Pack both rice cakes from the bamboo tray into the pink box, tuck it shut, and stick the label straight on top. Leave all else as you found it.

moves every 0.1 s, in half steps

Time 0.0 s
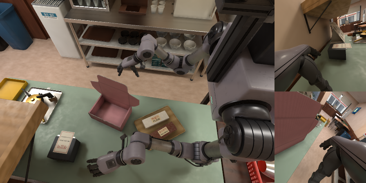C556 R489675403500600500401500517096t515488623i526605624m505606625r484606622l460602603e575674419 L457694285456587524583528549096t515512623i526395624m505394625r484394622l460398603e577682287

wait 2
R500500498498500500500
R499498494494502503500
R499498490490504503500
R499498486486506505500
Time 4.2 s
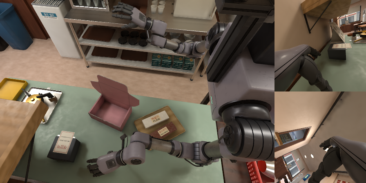C556 R478606437405522522471411465096t515488623i526605624m505606625r484606622l460602603e596663444 L457694285456587524583528549096t515512623i526395624m505394625r484394622l460398603e577682287

R462520544457504468500
R467524532462500466500
R472528517466496465500
R478528504468494465500
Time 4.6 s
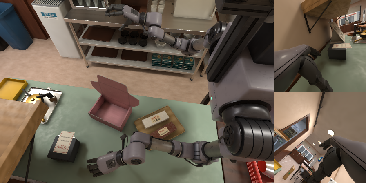C556 R471612443414550511449414491096t515488623i526605624m505606625r484606622l460602603e589659448 L457694285456587524583528549096t515512623i526395624m505394625r484394622l460398603e577682287

R485528495472492465500
R491528487476490464500
R496526482480488466500
R502522478485486469500
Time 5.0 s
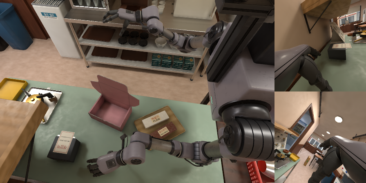C556 R470619440429570494430429502096t515488623i526605624m505606625r484606622l460602603e583656451 L457694285456587524583528549096t515512623i526395624m505394625r484394622l460398603e577682287

R506520477487486471500
R508516477489486473500
R510514479492488477500
R512510479492488479500
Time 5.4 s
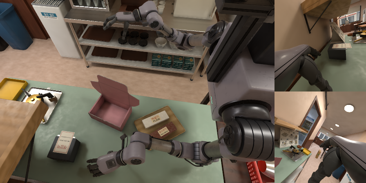C556 R472623435445581482417444499096t515488623i526605624m505606625r484606622l460602603e579652453 L457694285456587524583528549096t515512623i526395624m505394625r484394622l460398603e577682287

R512510481494488481500
R510506485496490484500
R509506489497492488500
R509504491497494492500
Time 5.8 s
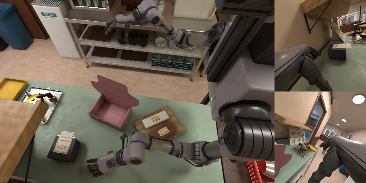C556 R475625431456587475411454495096t515488623i526605624m505606625r484606622l460602603e578650454 L457694285456587524583528549096t515512623i526395624m505394625r484394622l460398603e577682287

R507502493499496494500
R504500496500498496500
R500500498
hold
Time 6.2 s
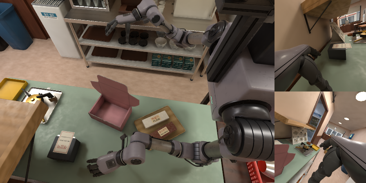C556 R476626430459588474410456493096t515488623i526605624m505606625r484606622l460602603e577649455 L457694285456587524583528549096t515512623i526395624m505394625r484394622l460398603e577682287

hold
hold
Rt500502501i500498501m500497500r500497500l500498501 L500480500t500498501i500502501m500503500r500503500l500502501
Rt500506501i499494501m500494500r501494500l501496502 L500456500t500494501i499506501m500506500r501506500l501504502
Rt500509501i499491501m500491500r501491500l501494503 L498422500t500491501i499509501m500509500r501509500l501506503
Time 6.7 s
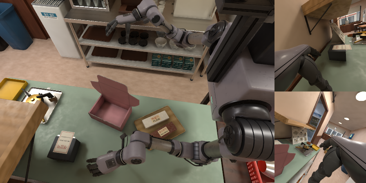C556 R476626430459588474410456493096t515490624i526603625m505603625r484603622l461600604e577649455 L457690285456587524583528549096t515509624i526398625m505397625r484397622l461400604e576682288

Rt500510501i499490500m500490500r501490500l501494503 L498398500t500490501i499510500m500510500r501510500l501506503
Rt500510500i499490500m500489500r501490500l501494503 L500402500t500490500i499510500m500511500r501511500l501506503
Rt500511500i499490500m500489500r501490500l501493503 L500424500t500489500i499510500m500511500r501511500l502507503
Rt500511500i499490500m500489500r501489500l502492502 L502456500t500489500i499510500m500511500r501511500l502508502
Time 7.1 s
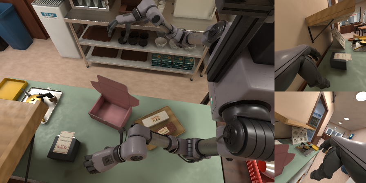C556 R476626430459588474410456493071t515504624i524589626m505590625r485590622l462592608e577649455 L457671285456587524582529549071t515496625i524411626m505410625r485410622l462408608e567681292

Rt500511500i499490500m500489500r501489500l502491501 Lt500495500i500502500m500502500r501506500l502508501
Rt500511500i499490500m500489500r501489500l502490500 Lt501484499i499508500m500504500r500504500l501506500
Rt500510500i499490500m500489500r501490500l502491500 Lt500499500i500502500r500501500l500501500
Rt500508500i500495500m500495500r500495500 Lt500495500i500503500l500501500
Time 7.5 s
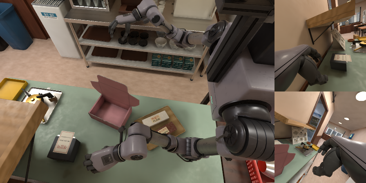C556 R476626430459588474410456493044t515517625i523576626m505576625r487576622l465579609e577649455 L457669285456587524583528549051t516484624i524419626m505416625r486417622l464416609e566681292

Rt500502500i500496500m500496500r500496500l501494500 Lt499505500i500499500
Rt500498500m500499500 B498498504
Rt500505499i500494499m500497500 B495494511
Rt500501500i500499500m500499500 B491489521
